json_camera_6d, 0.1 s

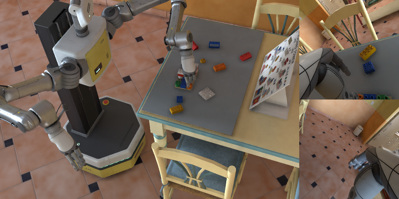R -310 227 1548, 7 62 78, 64 57 -51, 104, tips 9 -10 133, 25 112 135, 7 113 135, -11 113 131. L 197 -98 2006, 9 62 78, -18 -76 63, 27, tips 14 -21 134, 16 -81 136, 7 -47 80, -11 -44 71. Base. Camera 1608, -7 -62 -78
{"right": {"position": [-0.310, 0.227, 1.548], "rotation": [0.763, -0.536, 0.360, 0.642, 0.569, -0.514], "gripper": 0.104, "thumb": [0.009, -0.010, 0.133], "index": [0.025, 0.112, 0.135], "middle": [0.007, 0.113, 0.135], "ring": [-0.011, 0.113, 0.131]}, "left": {"position": [0.197, -0.098, 2.006], "rotation": [-0.980, 0.193, -0.044, -0.177, -0.758, 0.628], "gripper": 0.027, "thumb": [0.014, -0.021, 0.134], "index": [0.016, -0.081, 0.136], "middle": [0.007, -0.047, 0.080], "ring": [-0.011, -0.044, 0.071]}, "base": [0.000, 0.000, 0.000]}

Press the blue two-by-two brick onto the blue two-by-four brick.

{"right": {"position": [-0.310, 0.227, 1.548], "rotation": [0.763, -0.536, 0.360, 0.642, 0.568, -0.515], "gripper": 0.104, "thumb": [0.009, -0.010, 0.133], "index": [0.025, 0.112, 0.135], "middle": [0.007, 0.113, 0.135], "ring": [-0.011, 0.113, 0.131]}, "left": {"position": [0.191, -0.090, 2.003], "rotation": [-0.938, 0.311, -0.152, -0.337, -0.715, 0.612], "gripper": 0.027, "thumb": [0.013, -0.021, 0.134], "index": [0.016, -0.081, 0.135], "middle": [0.007, -0.047, 0.080], "ring": [-0.011, -0.044, 0.070]}, "base": [0.000, 0.000, 0.000]}
